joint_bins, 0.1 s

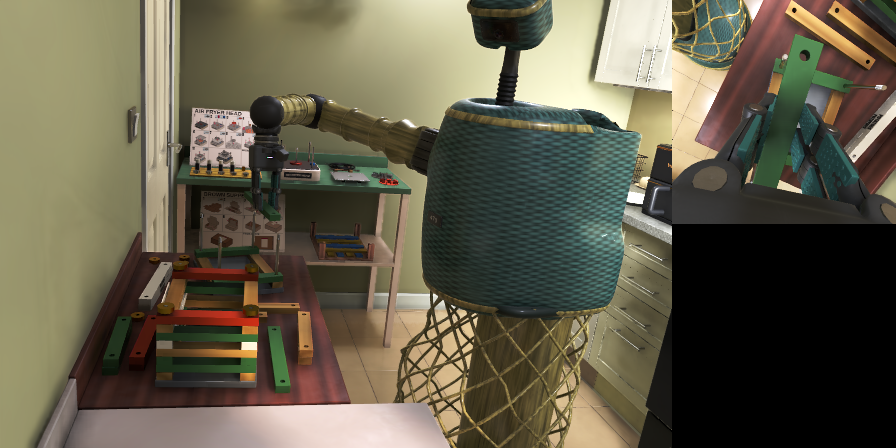R joints 106 72 84 131 104 84 -32, 543 -273 220, 2 18 -98, 100 1 2, 27. Torso joints 674. Base. Camera 990 1166 626, -40 -87 -29, -92 39 9

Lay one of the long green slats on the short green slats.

127 128 127 128 127 127 126 0 128 128 128 128
